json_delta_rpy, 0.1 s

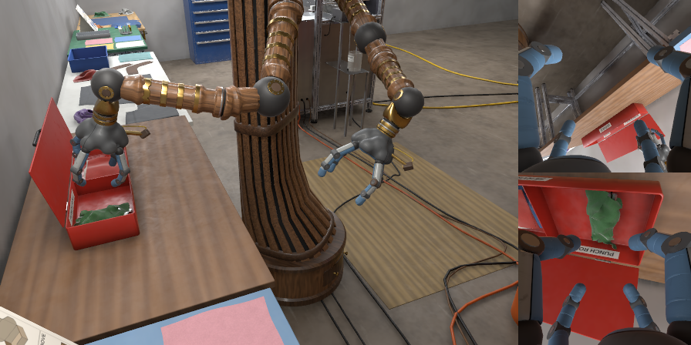R -222 -882 1059, -39 -6 -92, 8 -100 3, 99, tips 0 -59 179, 59 0 179, 0 59 179, -59 0 179. L 407 -546 990, -44 -39 -81, 69 -72 -2, 160, tips 0 89 179, 90 0 179, 0 -90 179, -90 0 179. Base. Camera 643 -1505 1599, -41 76 -51, 89 46 -3

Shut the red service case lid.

{"right": {"position": {"x": -4.2, "y": 1.8, "z": 9.0}, "rotation": {"roll": -2.1, "pitch": 0.3, "yaw": 0.5}}}
